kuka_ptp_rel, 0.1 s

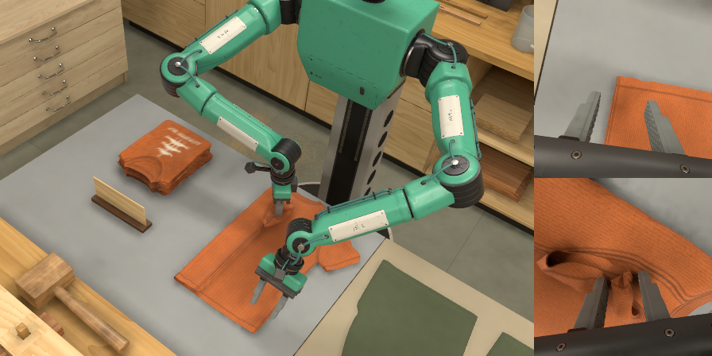R joints 74 16 -105 107 -111 77 -33, 436 15 24, 0 0 -100, -79 -61 0, 34. L joints 88 32 -114 80 66 -45 65, 759 196 74, 48 -7 -88, 0 -100 8, 50. Torso joints 680. Base. Camera 1434 567 1304, -60 -36 -72, -58 81 8

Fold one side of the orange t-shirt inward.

R: PTP_REL {A1 0.05, A2 0.03, A3 0.04, A4 0.05, A5 0.06, A6 0.04, A7 -0.01}
R: GRIP(23.2)
